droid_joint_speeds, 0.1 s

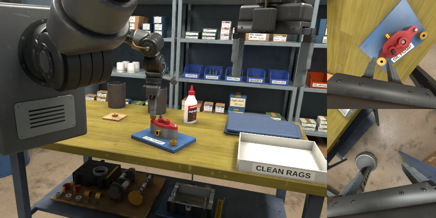R joints 5 135 7 121 -72 43 130, 329 -481 1348, 0 0 -100, 0 -100 0, 110. L joints 101 7 -115 72 -71 17 104, 606 115 1083, 0 0 -100, -77 -64 0, 30. Torso joints 887. Camera -160 -701 1422, 68 67 -28, 71 -71 3

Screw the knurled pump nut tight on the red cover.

[0.00, 0.00, 0.00, 0.01, 0.00, 0.00, 0.01, 0.00, 0.04, 0.03, -0.10, 0.17, 0.13, -0.03, 2.26, 0.73, 0.003]
